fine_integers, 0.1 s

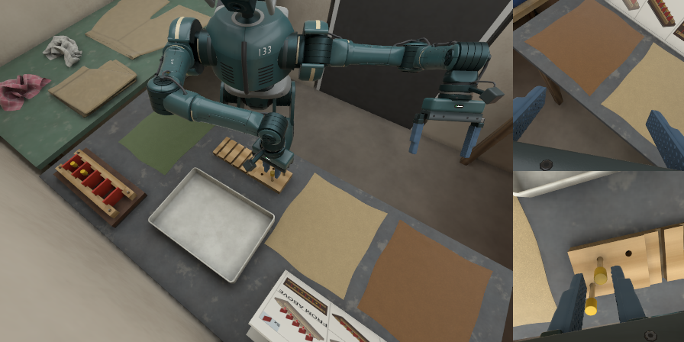R 430 114 893, 0 1 -100, -47 -88 0, 28. L 422 520 1050, 67 0 -74, 0 -100 0, 110. Base. Camera 815 136 1576, -49 -9 -87, -12 99 -4
42989,11379,89296,-30421,7663,91,2843,42220,52024,104976,-29278,29,-11330,11000,0,0,0

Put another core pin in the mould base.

42893,11354,88333,-30423,7660,97,2843,42223,52024,104971,-29281,27,-11329,11000,-2,1,-1
